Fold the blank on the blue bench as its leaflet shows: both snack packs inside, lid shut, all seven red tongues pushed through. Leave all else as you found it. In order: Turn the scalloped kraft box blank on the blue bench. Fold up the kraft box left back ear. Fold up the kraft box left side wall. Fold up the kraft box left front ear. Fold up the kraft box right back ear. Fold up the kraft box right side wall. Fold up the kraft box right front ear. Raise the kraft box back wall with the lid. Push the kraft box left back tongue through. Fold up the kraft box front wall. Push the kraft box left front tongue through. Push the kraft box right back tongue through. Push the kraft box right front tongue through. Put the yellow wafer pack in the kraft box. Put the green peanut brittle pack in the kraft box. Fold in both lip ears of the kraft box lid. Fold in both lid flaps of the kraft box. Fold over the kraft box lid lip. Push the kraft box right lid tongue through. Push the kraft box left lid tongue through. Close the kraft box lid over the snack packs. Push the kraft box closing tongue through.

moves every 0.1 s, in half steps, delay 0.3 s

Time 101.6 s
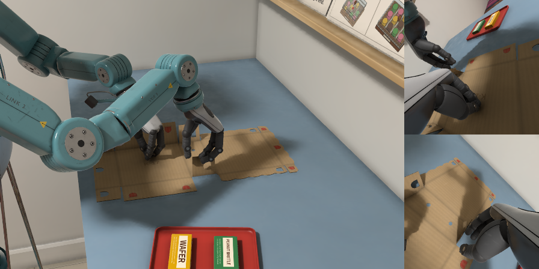C529 R497654505471595494593530520020t515529624i521564625m504564625e443614447 L467665523501600499417501556000t513456623i521452625m505452624e391622582

R501454490
R491458458e514496446
R474486431e511504407
R464506419e495514401
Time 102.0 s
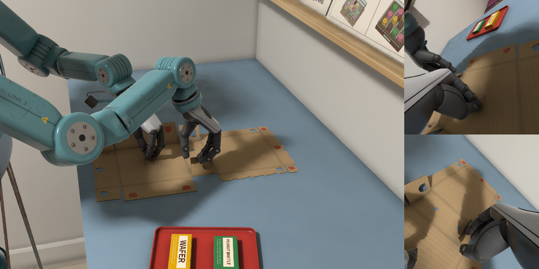C529 R496656510471595494593530520020t515529624i521565626m504564625e443614451 L468665523501600499417501556000t513456623i521452625m505452624e391622582

R459512421e478522411
R458520425
R456528428
R453540441
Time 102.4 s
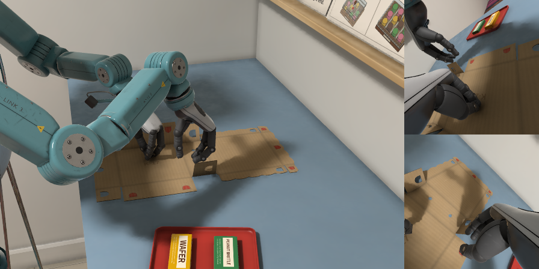C529 R492651497472596494594529520020t515529624i521565626m504564625e444615436 L468665523501600499417501556000t513456623i521452625m505452624e391622582

R454546456
R471532475
hold
hold
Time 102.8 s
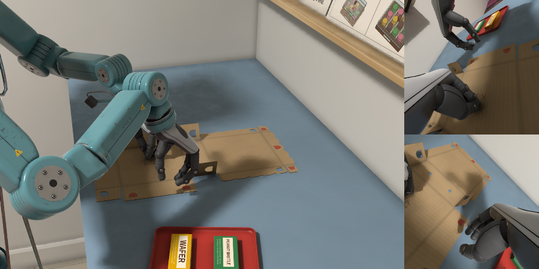C529 R482656483472596494594529520020t515529624i521565626m504564625e436620420 L468665523501600499417501556000t513456623i521452625m505452624e391622582

hold
hold
hold
R503502500
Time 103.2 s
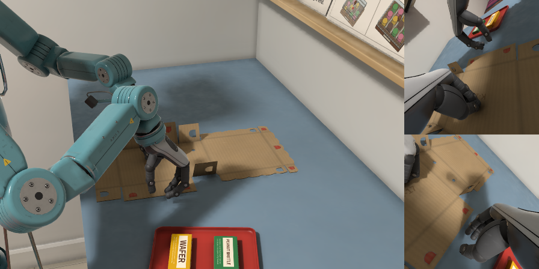C529 R478660480471596494593529520020t515529624i521565626m504564625e433621416 L468665523501600499417501556000t513456623i521452625m505452624e391622582

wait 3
R505516504500498500500
R506528508500496500500
R504522508
R501508508
